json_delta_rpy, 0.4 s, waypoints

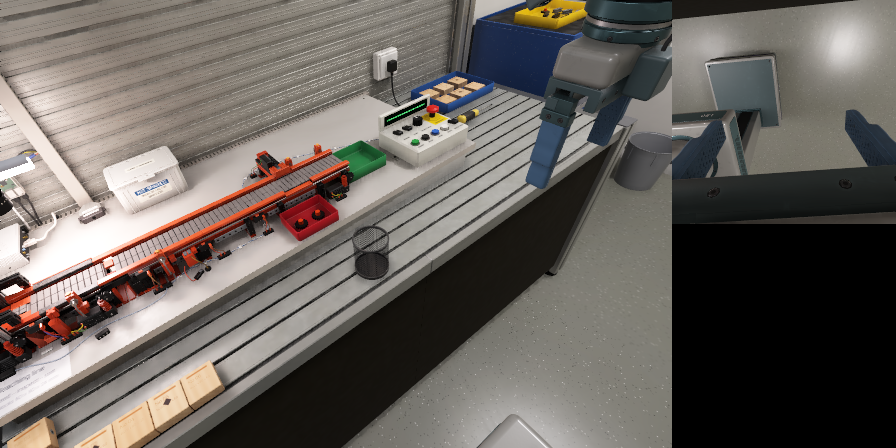R 273 -282 358, 1 0 -100, 0 -100 0, 110. Camera 134 108 591, 64 -37 -68, -58 -81 -10

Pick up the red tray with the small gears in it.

{"arm": {"position": {"x": 83.7, "y": 35.9, "z": -38.7}, "rotation": {"roll": -0.3, "pitch": -3.1, "yaw": 0.0}}}
